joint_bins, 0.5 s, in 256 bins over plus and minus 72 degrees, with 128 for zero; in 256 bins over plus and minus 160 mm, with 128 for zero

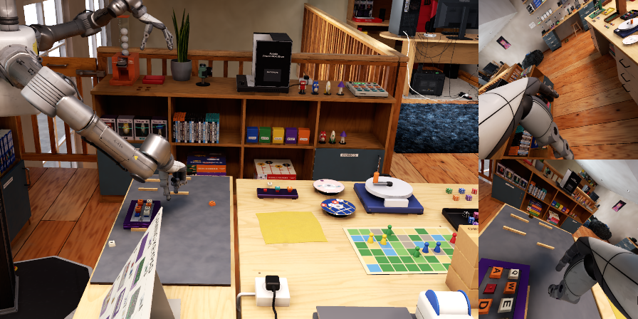R joints 31 94 -75 93 -19 26 84, 501 -497 83, 4 5 -100, 71 70 6, 18, tips 15 27 134, 16 75 136, 7 48 75, -11 43 70. L joints 74 65 -44 124 69 -97 70, 619 213 439, 0 0 -100, -100 0 0, 104, tips 9 10 133, 25 -112 135, 6 -113 135, -11 -113 131. Torso joints 770. Base. Camera 143 -1939 804, 35 86 -37, 93 -37 4

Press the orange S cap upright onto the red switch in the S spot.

167 111 92 111 116 100 185 45 128 128 128 128 128 128 128 128 129 128 128 129 128 128 128 128 128 128 128 255 128 128 128 128 128 128 128 128 128 128 128 128 128 128 128 128
